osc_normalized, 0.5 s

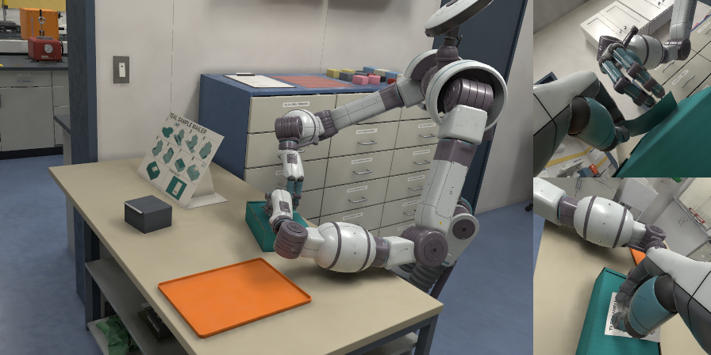R 531 251 124, -1 0 -100, -10 99 0, 18, tips 22 39 153, 30 77 154, 6 78 155. L 607 301 114, 44 -77 -47, 1 53 -85, 0, tips 21 -52 152, 25 -68 155, 9 -56 78. Base. Camera 578 1827 759, 3 -94 -33, -99 -6 9

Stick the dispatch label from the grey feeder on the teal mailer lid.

[0.004, 0.023, -0.153, 0.000, 0.000, 0.000, 0.70, 0.000, 0.000, 0.000, 0.000, 0.000, 0.000, 0.000, 0.000, 0.000, -0.001, -0.003, 0.002, 0.000, 0.000, 0.000, 0.99, 0.000, 0.000, 0.000, 0.000, 0.000, 0.000, 0.000, 0.000, 0.000, 0.000, 0.000, 0.000]
